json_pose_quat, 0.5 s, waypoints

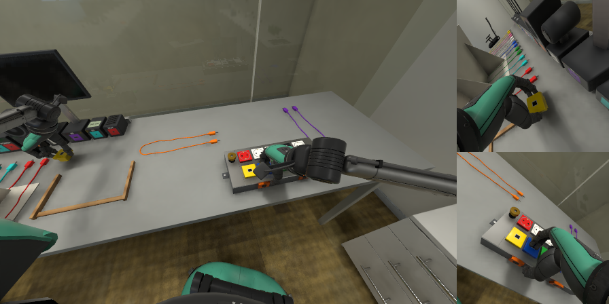R 425 -39 869, 2 4 -100, 91 41 3, 47, tips 15 15 125, 23 76 125, 6 77 124, -10 41 66, -21 39 59. L 385 730 846, 0 1 -100, 35 -94 0, 38, tips 14 -20 124, 27 -72 125, 9 -74 125, -10 -40 61, -21 -40 55. Base. Head 12 40. Camera 147 18 1265, 64 16 -75, 20 -98 -3
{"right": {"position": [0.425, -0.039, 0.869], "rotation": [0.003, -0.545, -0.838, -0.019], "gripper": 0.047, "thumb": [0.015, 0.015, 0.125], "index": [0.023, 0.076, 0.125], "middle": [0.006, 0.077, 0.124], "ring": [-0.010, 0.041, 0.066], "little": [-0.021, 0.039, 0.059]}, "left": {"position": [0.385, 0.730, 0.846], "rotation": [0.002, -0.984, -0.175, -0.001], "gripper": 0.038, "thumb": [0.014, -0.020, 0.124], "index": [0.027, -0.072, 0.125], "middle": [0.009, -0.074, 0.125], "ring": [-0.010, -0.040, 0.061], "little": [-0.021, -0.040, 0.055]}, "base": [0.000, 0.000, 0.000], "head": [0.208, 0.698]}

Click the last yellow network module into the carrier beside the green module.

{"right": {"position": [0.423, -0.040, 0.846], "rotation": [0.013, -0.546, -0.838, -0.005], "gripper": 0.051, "index": [0.024, 0.080, 0.126], "middle": [0.007, 0.080, 0.126], "ring": [-0.010, 0.041, 0.065]}, "left": {"position": [0.387, 0.731, 0.862], "rotation": [0.003, -0.984, -0.176, 0.001], "gripper": 0.024, "thumb": [0.018, -0.039, 0.120], "index": [0.023, -0.064, 0.124], "middle": [0.006, -0.064, 0.123], "ring": [-0.010, -0.041, 0.056], "little": [-0.021, -0.041, 0.052]}}
